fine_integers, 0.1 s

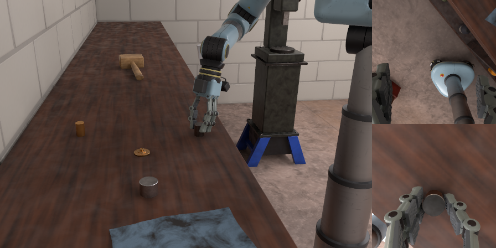R 287 -377 24, 30 0 -95, 0 -100 0, 30. L 614 241 230, 0 0 -100, 0 -100 0, 104. Camera 1130 215 443, -74 -56 -37, -61 79 0
28724,-37726,2371,31010,44,4835,2961,61418,24077,22989,-31412,-1,12,10400

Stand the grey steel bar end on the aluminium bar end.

28736,-37725,3029,31014,31,4829,0,61421,24072,22983,-31414,0,6,10400
